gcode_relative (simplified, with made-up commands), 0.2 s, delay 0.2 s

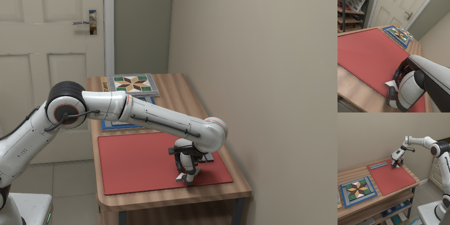R 634 215 13, 0 0 -100, -27 96 0, 17, tips 25 39 155, 25 94 157, 9 62 105, -14 57 94, -30 55 85. Base. Camera 520 -858 891, 4 86 -50, 100 -1 6

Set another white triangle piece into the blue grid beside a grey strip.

G91 G1 X0.2 Y-0.2 Z-0.9 A0.0 B0.0 C0.0 S17.6
